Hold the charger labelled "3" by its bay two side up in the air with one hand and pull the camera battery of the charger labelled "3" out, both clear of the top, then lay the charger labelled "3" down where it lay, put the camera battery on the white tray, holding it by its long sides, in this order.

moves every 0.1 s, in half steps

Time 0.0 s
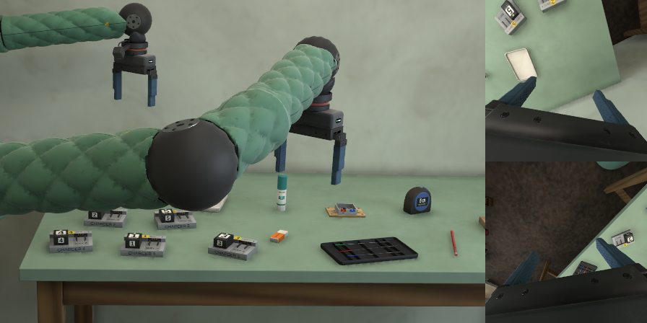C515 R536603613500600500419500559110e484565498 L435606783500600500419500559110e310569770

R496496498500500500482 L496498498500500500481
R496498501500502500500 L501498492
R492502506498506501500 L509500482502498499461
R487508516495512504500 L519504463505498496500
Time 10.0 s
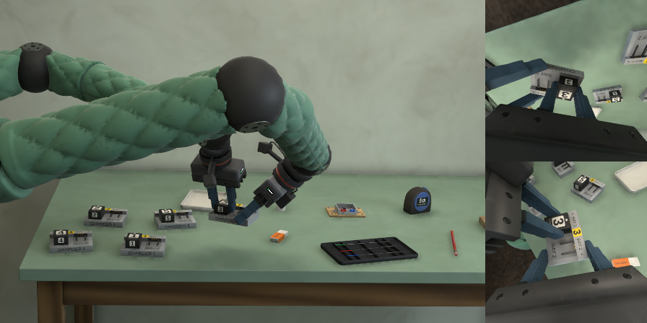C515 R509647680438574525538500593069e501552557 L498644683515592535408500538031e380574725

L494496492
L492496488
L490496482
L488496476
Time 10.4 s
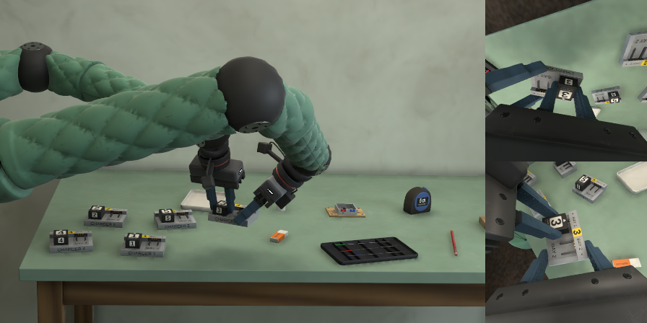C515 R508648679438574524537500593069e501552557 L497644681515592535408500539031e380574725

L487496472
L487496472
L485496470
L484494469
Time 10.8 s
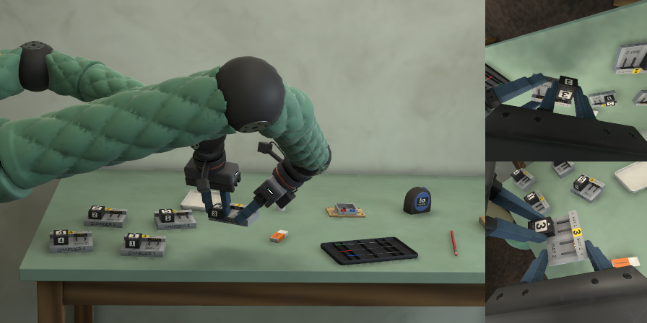C515 R509647680438574525538500592069e501552557 L494644675515592535408500539031e381573724

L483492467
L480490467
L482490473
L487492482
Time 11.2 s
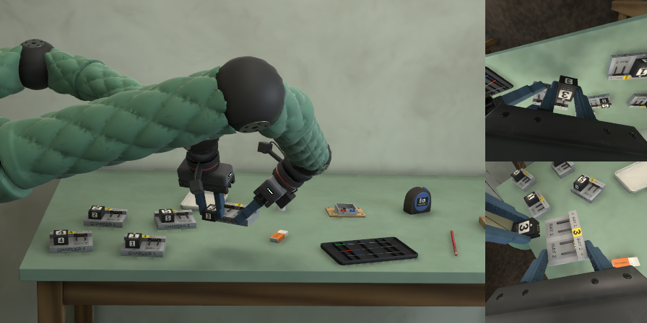C515 R509647680438574525538500592069e501552557 L491643669515592535408500539031e381572723

L492494491
hold
hold
R499506498
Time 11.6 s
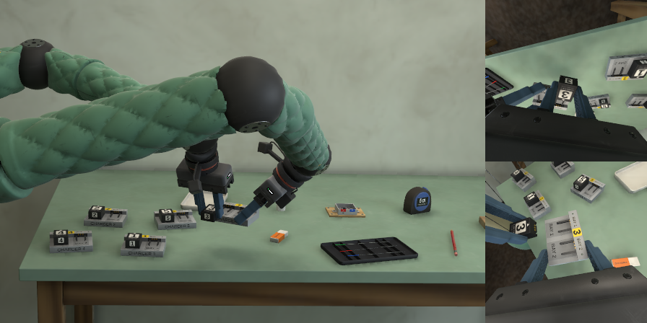C515 R509648680438574525538500592069e501552557 L491643668515592535408500539031e381572723

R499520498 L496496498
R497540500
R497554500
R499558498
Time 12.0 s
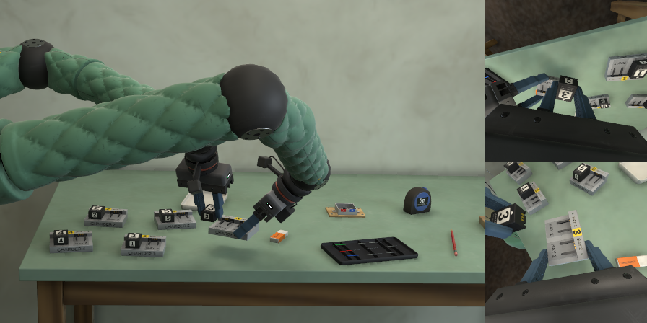C515 R509658680438574525538500593069e503556560 L491643668515592535408500539031e381572723

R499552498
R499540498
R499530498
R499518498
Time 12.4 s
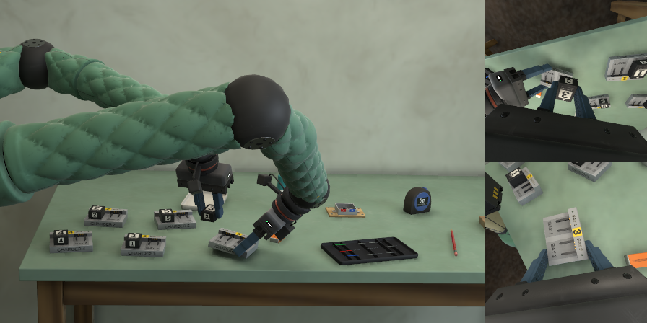C515 R509667680438574525538500592069e504560563 L491643668515592535408500539031e381572723

R496510498
hold
hold
R497500500
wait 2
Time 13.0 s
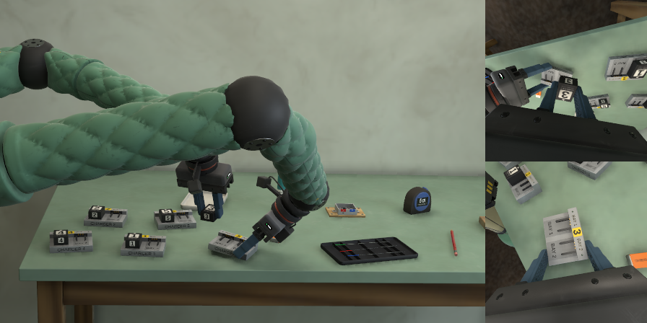C515 R509667680438574525538500592069e505561563 L491643668515592535408500539031e381572723

R499502498499500496500
R499502498498500491500
R499504498495500488500
R499504498495500488500
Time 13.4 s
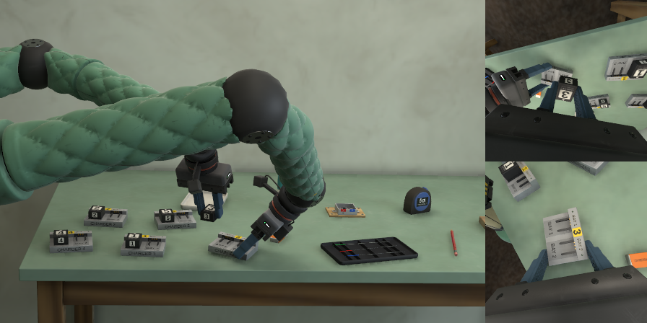C515 R509668680443579523538500592069e504558564 L491643668515592535408500539031e381572723

R497504497497500490500
R496502498498500491500
R497502497499500496500
hold
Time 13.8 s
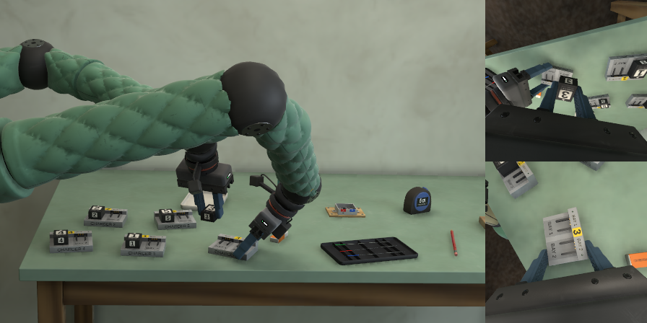C515 R509668680446581522538500592069e503556565 L491643668515592535408500539031e382572723

hold
hold
R497496500
hold
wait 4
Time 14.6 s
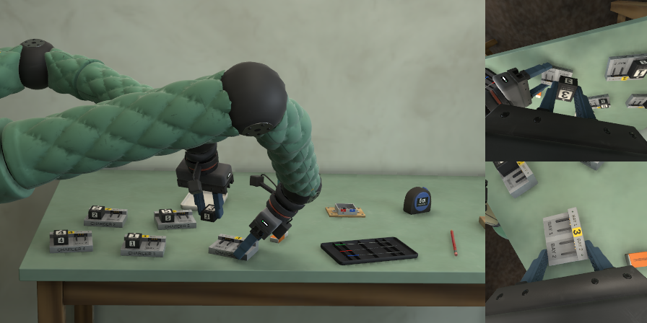C515 R509668680446581522538500592069e503555565 L491643668515592535408500539031e381572723

hold
hold
R497496500500500500523
hold
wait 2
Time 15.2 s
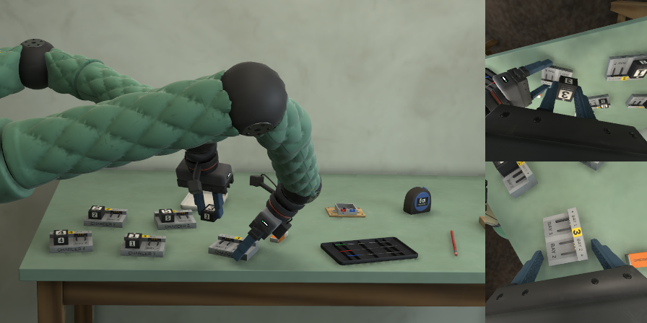C515 R509668680446581522538500592092e503555565 L491643668515592535408500539031e381572723

R499494498 L497496503
R502490496 L496498514
R508482494 L495498531
R516466491 L494500555
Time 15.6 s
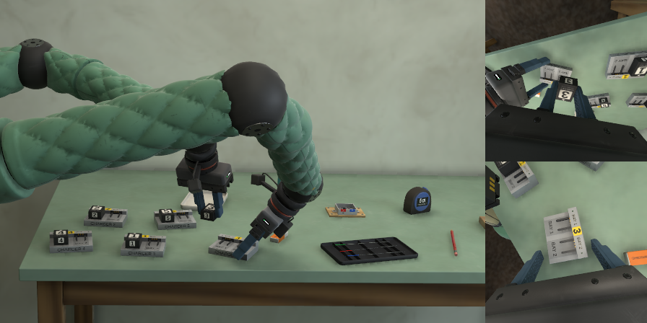C515 R510667679446581522538500592092e503555564 L491643671515592535408500539031e380572724

R527448488 L493502579497500500500
R535432483 L492504596496500501500
R541426481 L489504604496500501500
R541430481 L489504611
